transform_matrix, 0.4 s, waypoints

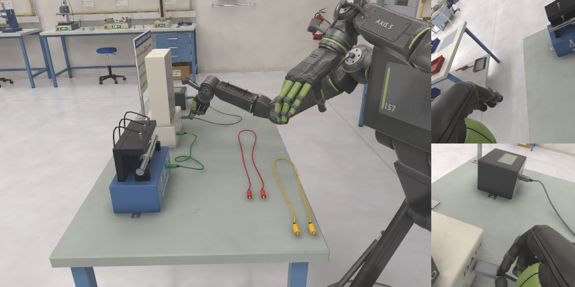R 425 -783 920, 41 -16 -90, -40 -91 -2, 1, tips 17 33 107, 19 54 109, 6 43 74, -10 40 66, -21 39 60. L 427 -11 1188, 0 0 -100, -100 0 0, 96, tips 15 12 123, 21 -106 124, 4 -106 125, -13 -107 122, -28 -104 102. Base. Camera 885 579 1446, -36 -84 -41, -91 40 -3
right matrix: 0.818 -0.405 0.409 0.425 -0.374 -0.914 -0.158 -0.783 0.437 -0.024 -0.899 0.920; gripper: 0.001; thumb: 0.017 0.033 0.107; index: 0.019 0.054 0.109; middle: 0.006 0.043 0.074; ring: -0.010 0.040 0.066; little: -0.021 0.039 0.060
left matrix: 0.001 -1.000 -0.002 0.427 -1.000 -0.001 0.002 -0.011 -0.002 0.002 -1.000 1.188; gripper: 0.096; thumb: 0.015 0.012 0.123; index: 0.021 -0.106 0.124; middle: 0.004 -0.106 0.125; ring: -0.013 -0.107 0.122; little: -0.028 -0.104 0.102
base: 0.000 0.000 0.000

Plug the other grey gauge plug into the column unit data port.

right matrix: 0.818 -0.405 0.408 0.425 -0.374 -0.914 -0.158 -0.783 0.437 -0.023 -0.899 0.920; gripper: 0.000; thumb: 0.018 0.044 0.102; index: 0.021 0.044 0.102; middle: 0.006 0.043 0.070; ring: -0.010 0.040 0.061; little: -0.020 0.039 0.055
